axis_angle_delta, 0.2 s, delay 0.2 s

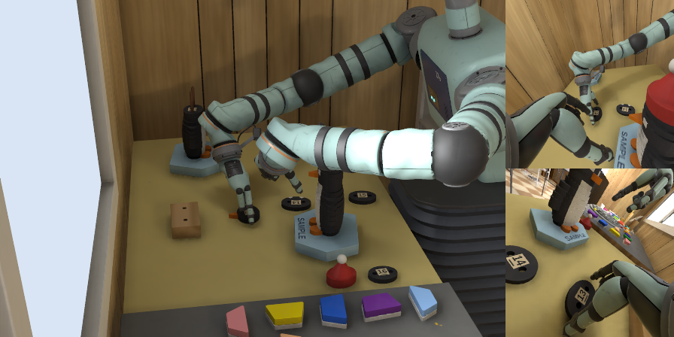R 553 65 17, -18 -2 -98, -8 100 -1, 55, tips 12 -7 104, 13 86 105, 6 36 62. L 490 198 151, -38 -32 -87, -64 77 0, 44, tips 13 0 104, 13 -77 105, 5 -36 62. Base. Camera 625 1424 805, -6 -89 -45, -100 8 -2

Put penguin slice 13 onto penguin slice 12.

right position: 0.0 0.0 -0.5; rotation: 0.10 0.02 -0.99 0.1; gripper: 5.5; thumb: 0.0 0.0 0.0; index: -0.1 -0.1 0.0; middle: 0.0 0.1 -0.1
left position: 0.0 0.0 0.0; thumb: 0.0 -0.1 0.0; index: 0.0 0.0 0.0; middle: 0.0 0.0 0.0
base: 0.0 0.0 0.0
